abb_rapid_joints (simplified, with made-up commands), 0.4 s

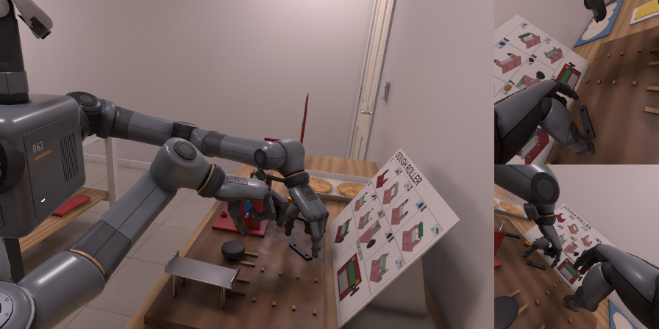R joints 45 57 -48 131 19 -76 69, 579 -90 158, 38 6 -92, 91 13 39, 56, tips 17 10 123, 27 83 125, 6 83 125, -13 41 67. L joints 66 35 -53 77 74 -61 -5, 696 23 55, 0 0 -100, -61 79 0, 60, tips 17 6 123, 28 -97 125, 6 -44 75, -13 -40 67. Torso joints 599. Camera 523 -720 509, 3 94 -33, 100 0 7
T_ROB_R: MoveAbsJ [45.0,57.4,-47.9,131.2,19.3,-76.0,68.5], v10, fine, tool0;
T_ROB_R: g_MoveTo 56.2;
T_ROB_R: Set_thumb [16.8,10.4,123.5];
T_ROB_R: Set_index [26.9,83.3,125.0];
T_ROB_R: Set_middle [5.6,82.9,124.7];
T_ROB_R: Set_ring [-13.1,40.6,66.7];
T_ROB_L: MoveAbsJ [65.7,35.2,-53.1,76.7,74.3,-60.5,-4.8], v10, fine, tool0;
T_ROB_L: g_MoveTo 59.7;
T_ROB_L: Set_thumb [16.7,5.5,123.1];
T_ROB_L: Set_index [28.2,-97.3,124.6];
T_ROB_L: Set_middle [5.6,-44.0,75.0];
T_ROB_L: Set_ring [-13.1,-40.5,66.6];
Set_torso [598.9];

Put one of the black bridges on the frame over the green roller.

T_ROB_R: MoveAbsJ [43.6,58.7,-46.9,131.3,20.3,-74.3,67.6], v20, fine, tool0;
T_ROB_R: Set_thumb [16.8,10.9,123.5];
T_ROB_R: Set_index [26.9,83.1,125.2];
T_ROB_R: Set_middle [5.6,82.8,124.7];
T_ROB_R: Set_ring [-13.2,40.6,66.8];
T_ROB_L: MoveAbsJ [65.5,35.5,-53.1,77.2,74.0,-60.3,-4.6], v10, fine, tool0;
T_ROB_L: g_MoveTo 60.3;
T_ROB_L: Set_thumb [16.6,5.6,123.1];
T_ROB_L: Set_index [28.0,-97.4,124.6];
T_ROB_L: Set_middle [5.6,-44.0,74.9];
T_ROB_L: Set_ring [-13.3,-40.0,65.8];
